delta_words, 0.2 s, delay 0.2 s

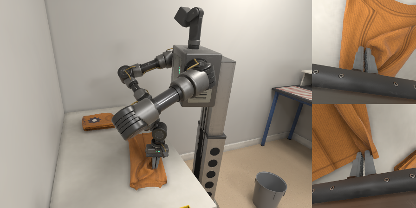R -139 701 1154, -49 87 -8, -86 -50 -14, 6. L 11 697 816, -9 100 -2, -98 -9 -17, 5. Base. Camera 730, 1 39 92, 100 -2 0

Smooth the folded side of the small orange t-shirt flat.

R right 11 up 2 away 2 tipaway 1 tipright 5 open 19 L right 11 away 2 tipaway 1 tipright 7 open 22 B500500500
